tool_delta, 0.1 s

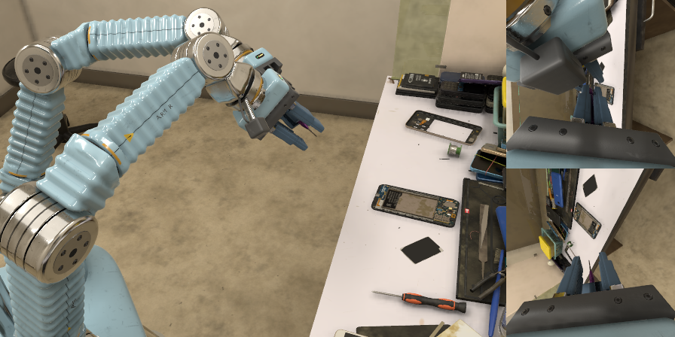R 57 518 745, 69 71 15, -68 70 -22, 30. L 39 509 781, 66 45 -60, -35 89 29, 7. Camera 695, -4 62 78, 100 6 0

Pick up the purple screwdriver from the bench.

R499499495498502493500 L499501494499500500493
